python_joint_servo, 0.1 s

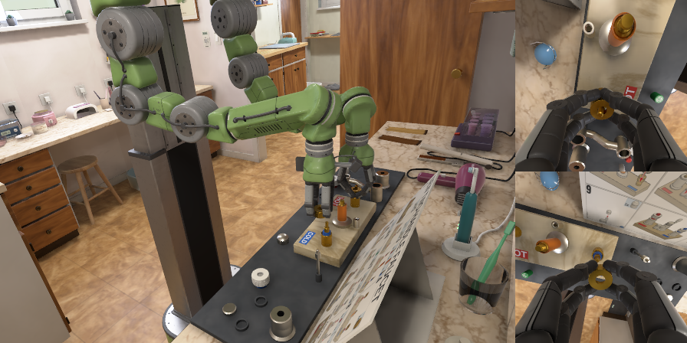R joints -11 -11 74 39 133 130 -141, 514 -112 145, 0 -1 -100, 28 -96 1, 7, tips 19 -12 145, 18 11 145, -18 12 145, -18 -13 145. L joints -13 14 13 81 127 139 150, 525 98 90, 1 0 -100, -98 -19 -1, 0, tips 20 5 144, 18 -7 144, -18 -13 145, -18 15 146. Torso joints 785. Base. Camera 816 -739 593, -54 72 -43, 82 56 -10
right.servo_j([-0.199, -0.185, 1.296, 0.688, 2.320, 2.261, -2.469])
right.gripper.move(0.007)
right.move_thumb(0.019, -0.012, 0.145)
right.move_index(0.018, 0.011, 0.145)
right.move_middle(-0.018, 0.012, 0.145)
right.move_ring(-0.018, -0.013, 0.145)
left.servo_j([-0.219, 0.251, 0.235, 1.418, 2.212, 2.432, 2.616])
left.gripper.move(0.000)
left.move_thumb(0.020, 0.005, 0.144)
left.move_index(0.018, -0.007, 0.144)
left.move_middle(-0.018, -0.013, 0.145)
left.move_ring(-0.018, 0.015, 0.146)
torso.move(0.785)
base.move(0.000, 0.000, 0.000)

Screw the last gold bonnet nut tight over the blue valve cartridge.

right.servo_j([-0.209, -0.149, 1.300, 0.628, 2.350, 2.228, -2.697])
right.gripper.move(0.000)
right.move_thumb(0.018, -0.001, 0.141)
right.move_index(0.019, -0.006, 0.137)
right.move_middle(-0.017, -0.004, 0.138)
right.move_ring(-0.018, 0.005, 0.137)
left.servo_j([-0.218, 0.252, 0.226, 1.412, 2.218, 2.422, 2.622])
left.move_thumb(0.019, -0.003, 0.140)
left.move_index(0.018, 0.008, 0.137)
left.move_middle(-0.018, 0.004, 0.138)
left.move_ring(-0.018, -0.005, 0.137)
